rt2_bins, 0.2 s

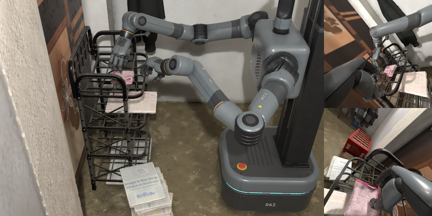R 726 -107 669, 14 -5 -99, 36 93 0, 40, tips 17 19 123, 26 75 125, 6 75 124, -15 76 121. L 570 71 728, 31 -30 -90, -64 64 -43, 24, tips 17 -27 123, 25 -67 125, 6 -67 125, -14 -67 121. Camera 468 1401 1544, 4 -80 -59, -100 -4 -1

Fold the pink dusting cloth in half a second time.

0 127 127 128 136 127 121 148 128 128 128 128 128 128 128 128 128 128 128 128 125 131 129 128 128 127 191 128 128 128 128 128 128 128 128 128 128 128 128
